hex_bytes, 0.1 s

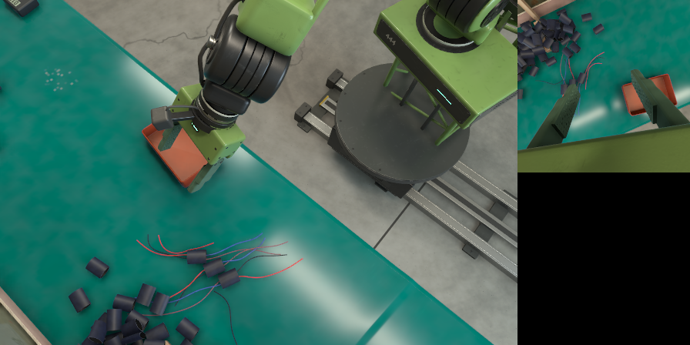R -136 657 270, -49 83 -26, -59 -10 80, 78. Base. Camera 1657, -1 93 37, 100 1 0

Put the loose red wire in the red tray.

80C8258AD86284C73CA18800800800
